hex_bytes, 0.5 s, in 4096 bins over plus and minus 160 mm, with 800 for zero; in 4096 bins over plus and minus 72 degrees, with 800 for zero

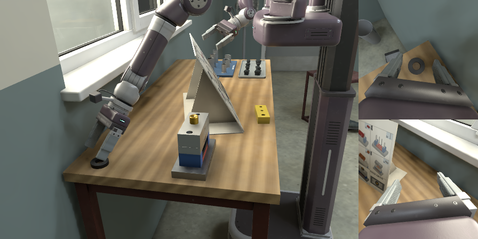R 136 271 1463, -81 44 -40, -55 -30 78, 94. L -257 421 756, -52 77 -37, -58 0 82, 78. Base. Camera 471, -2 41 91, 100 6 0

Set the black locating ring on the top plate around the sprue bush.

8008008008008008000007888048A38018058142C8800800800
